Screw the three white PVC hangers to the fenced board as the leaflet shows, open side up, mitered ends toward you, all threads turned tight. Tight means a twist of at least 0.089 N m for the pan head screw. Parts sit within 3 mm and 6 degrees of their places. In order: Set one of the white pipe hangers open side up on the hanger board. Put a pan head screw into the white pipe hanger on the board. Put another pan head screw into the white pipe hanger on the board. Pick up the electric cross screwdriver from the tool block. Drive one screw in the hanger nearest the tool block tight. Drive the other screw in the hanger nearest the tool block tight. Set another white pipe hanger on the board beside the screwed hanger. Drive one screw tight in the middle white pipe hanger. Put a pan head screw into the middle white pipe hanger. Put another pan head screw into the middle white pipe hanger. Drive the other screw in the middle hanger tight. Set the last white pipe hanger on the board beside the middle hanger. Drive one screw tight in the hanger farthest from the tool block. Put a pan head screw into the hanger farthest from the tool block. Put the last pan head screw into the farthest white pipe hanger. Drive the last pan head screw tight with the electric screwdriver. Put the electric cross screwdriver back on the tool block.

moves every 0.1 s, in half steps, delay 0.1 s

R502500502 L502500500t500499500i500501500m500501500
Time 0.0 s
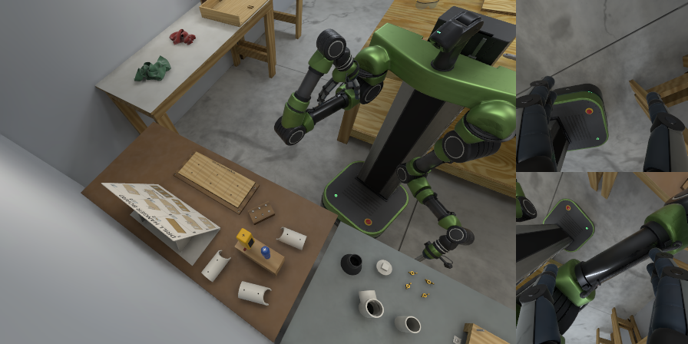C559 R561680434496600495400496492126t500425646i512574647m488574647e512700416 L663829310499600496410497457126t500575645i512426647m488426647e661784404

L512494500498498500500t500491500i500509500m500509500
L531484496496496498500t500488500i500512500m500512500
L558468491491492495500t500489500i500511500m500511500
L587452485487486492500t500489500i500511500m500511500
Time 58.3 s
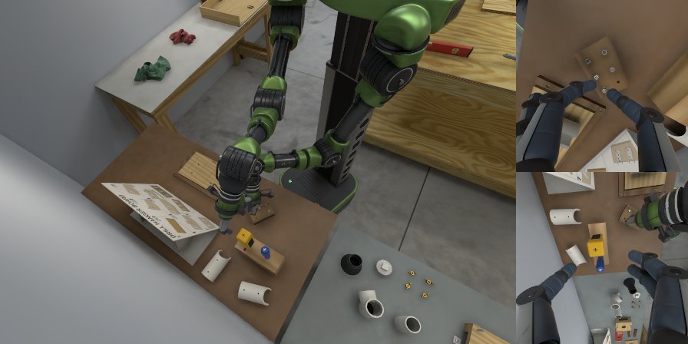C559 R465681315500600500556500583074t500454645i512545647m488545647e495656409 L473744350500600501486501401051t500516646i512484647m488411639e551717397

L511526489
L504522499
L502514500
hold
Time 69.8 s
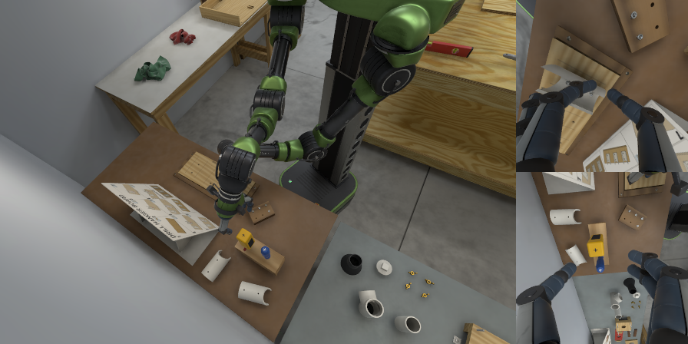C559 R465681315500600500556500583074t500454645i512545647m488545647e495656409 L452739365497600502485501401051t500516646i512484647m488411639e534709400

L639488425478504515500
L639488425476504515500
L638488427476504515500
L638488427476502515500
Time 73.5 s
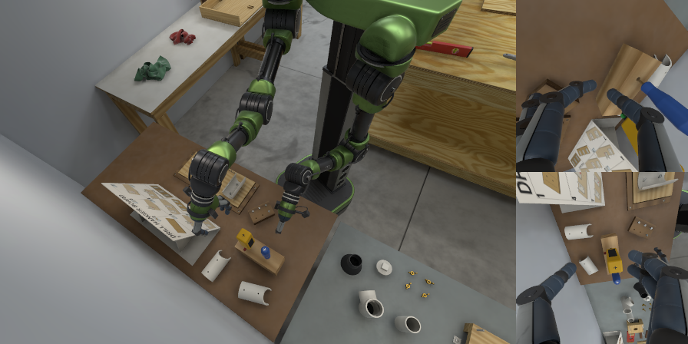C559 R447682315500600500562500578074t500454645i512545647m488545647e483655406 L495735324470591471478464410051t500516646i512484647m488411639e579725405

R564556492500492500500i500495500m500495500
R580574486500488500500t500504500
R582576486500488500500t500511499i500492499m500492499
R572566487500490500500t500501500i500499500m500499500
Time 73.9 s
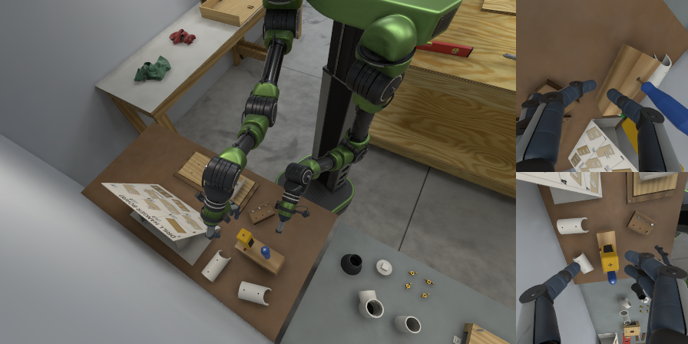C559 R456690313500600500559500581062t500460645i512540647m488540647e487660406 L495734325470591471478464410051t500516646i512484647m488411639e579725405

R555548493500492500500t500498500
R539534495t500495501
R524520499
hold
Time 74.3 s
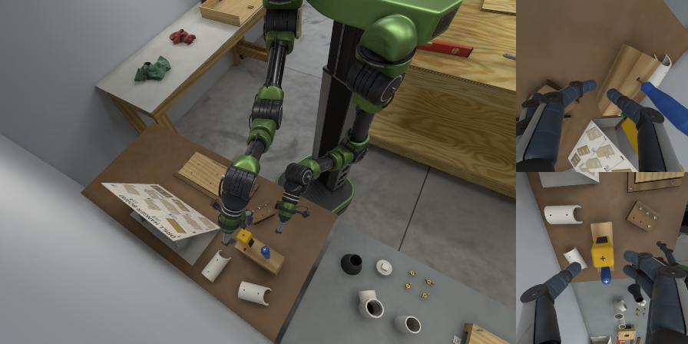C559 R464698311500600500555500583061t500461645i512539647m488538647e492665407 L495735324470591471478464410051t500516646i512484647m488411639e579725405

hold
hold
hold
R499514504
R502534502
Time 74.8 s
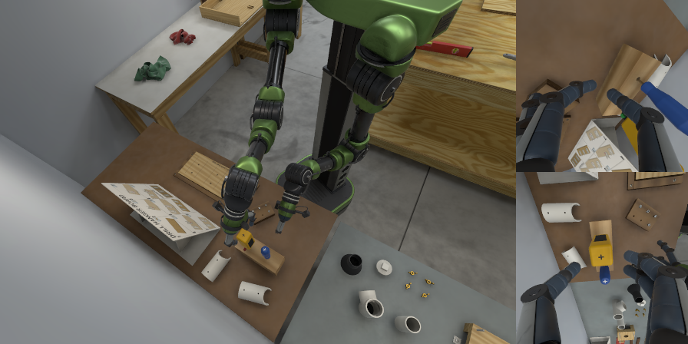C559 R465699311500600500555500584062t500460646i512539647m488539647e493665407 L495735324470591471478464410051t500516646i512484647m488411639e579725405

R502564502
R502584502
R502598502
R502600502
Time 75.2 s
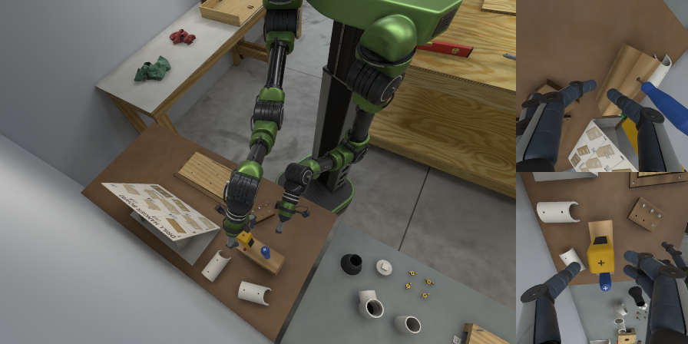C559 R465706310500600500555500584062t500460646i512539647m488539647e493668408 L495735325470591471478464410051t500516646i512484647m488411639e579725405

R502586502
R502570502
R501552504
R501536504
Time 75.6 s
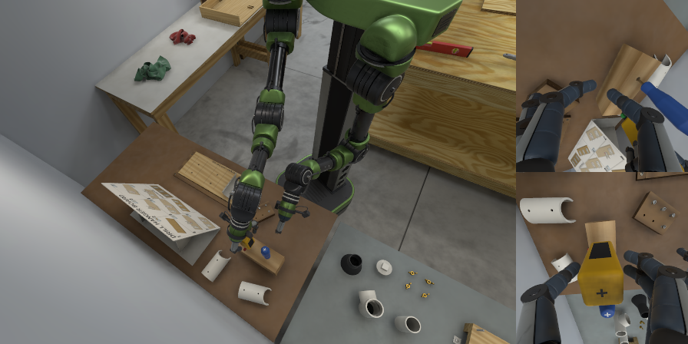C559 R465719310500600501555499584062t500460646i512539647m488539647e494671409 L495735324470591471478464410051t500516646i512484647m488411639e579725405

R499520504
hold
R500502502
hold
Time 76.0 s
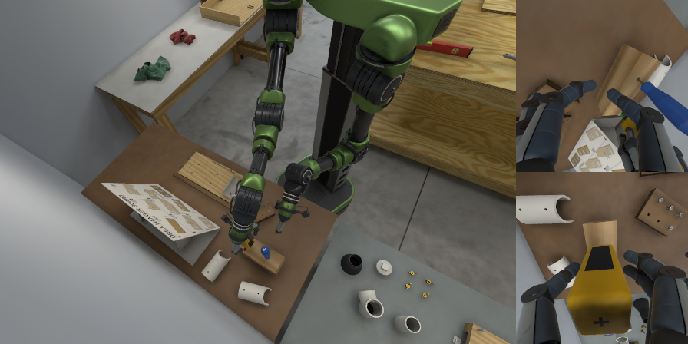C559 R465725310500600500555499584062t500460646i512539647m488539647e494672409 L495735325470591471478464410051t500516646i512484647m488411639e579725405

hold
hold
Rt500504500i500496500m500496500
Rt500512500i500488500m500488500
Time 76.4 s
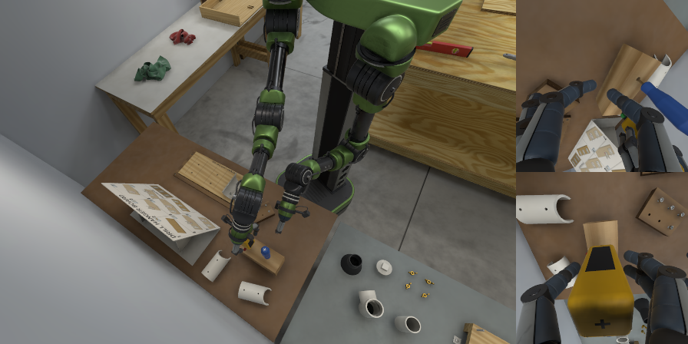C559 R465725310500600500555500584062t500460646i512539647m488539647e494671409 L495735324470591471478464410051t500516646i512484647m488411639e579725405

Rt500512500i500488500m500488500
Rt500512500i500488500m500488500
Rt500505499i500496499m500496499
Rt500515495i500489497m500488497
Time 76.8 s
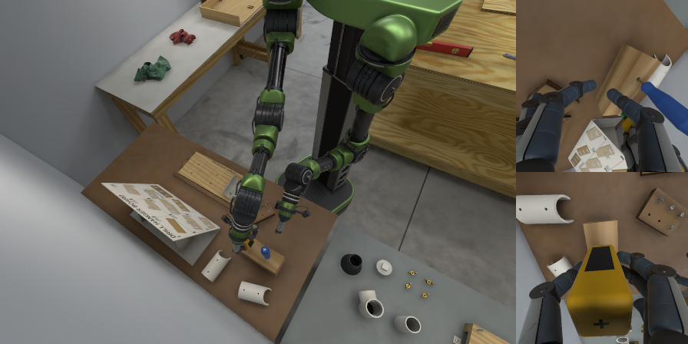C559 R465725310500600500555500584039t500472646i512528647m488528647e494671409 L495735325470591471478464410051t500516646i512484647m488411639e579725405

Rt500527488i500479493m500479493
Rt500534483i500473490m500473489
R501494504t500532485m500472490
R501484504t500532485i500471489m500470489
R501472504
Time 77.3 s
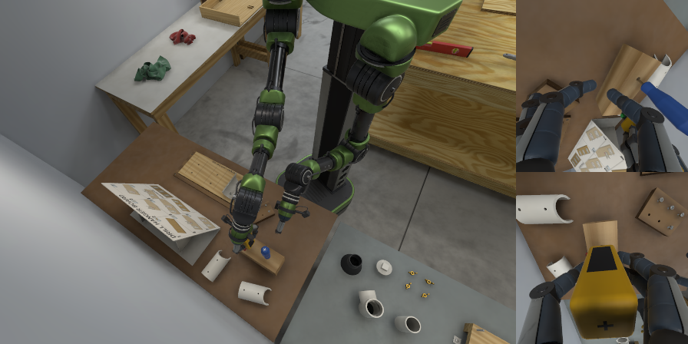C559 R465726310500600501555499584035t500475644i512527646m488527646e494671409 L495735324470591471478464410051t500516646i512484647m488411639e579725405

R500452502
R500434502
R499402504
R499380510500502500500
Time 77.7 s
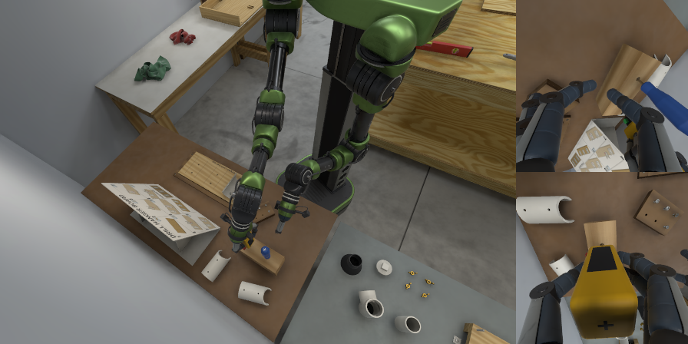C559 R465722310500600501555499584035t500475644i512527646m488527646e494671409 L495735324470591471478464410051t500516646i512484647m488411639e579725405

R491386541500508500500
R482410576500514500500
R474448614500522500500
R469474637500526500500
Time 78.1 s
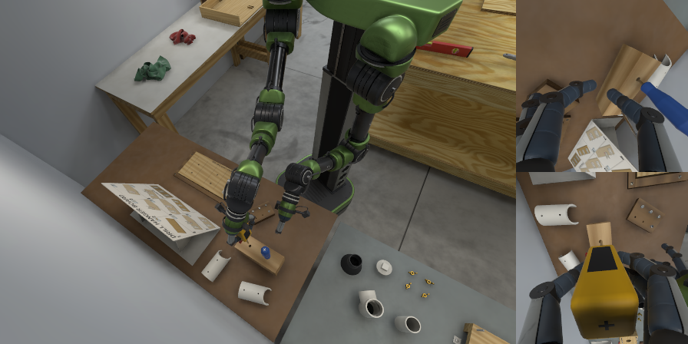C559 R464705314500600500557500582035t500475644i512527646m488527646e493672410 L495735324470591471478464410051t500516646i512484647m488411639e579725405

R465490651500528500500
R464496655502530500500
R464498655502530500500
R464498655502530500500
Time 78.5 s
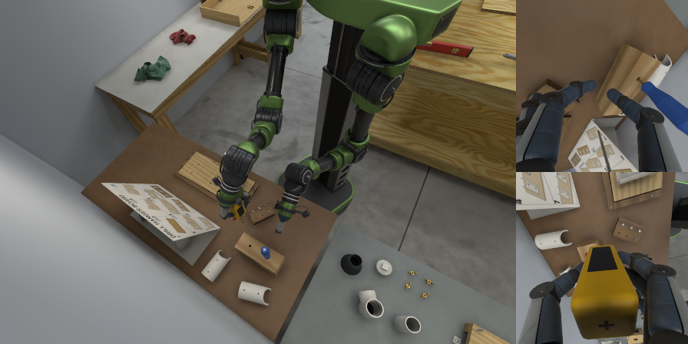C559 R459701334500600499568501573035t500475644i512527646m488527646e492688420 L495735325470591471478464410051t500516646i512484647m488411639e579725405

R464500655502530498500
R462500654502530498500
R462500654502530498500
R463500653502530500500
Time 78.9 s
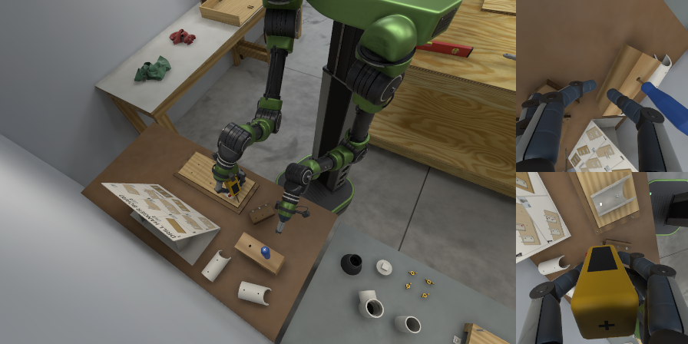C559 R454701357500600499579501562035t500475644i512527646m488527646e490700432 L495735324470591471478464410051t500516646i512484647m488411639e579725405

R466506643502528500500
R472514627502526500500
R480530592
R489542557
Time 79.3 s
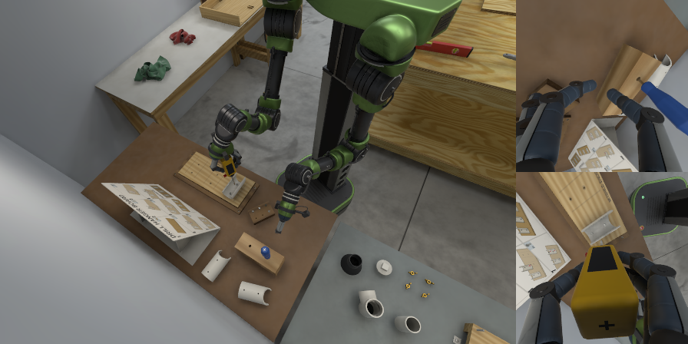C559 R449702379500600499587501549035t500475644i512527646m488527646e489708443 L495735325470591471478464410051t500516646i512484647m488411639e579725405

R494546528
R498540512502502500500
R499530506
R501520504
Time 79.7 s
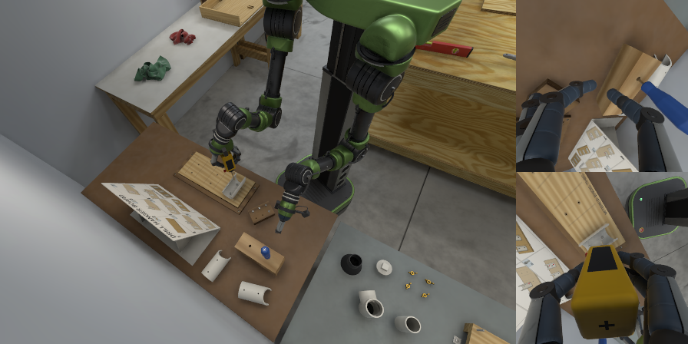C559 R447709386500600500589500546035t500475644i512527646m488527646e491712450 L495734325470591471478464410051t500516646i512484647m488411639e579725405

R502510502
R502504502
hold
hold
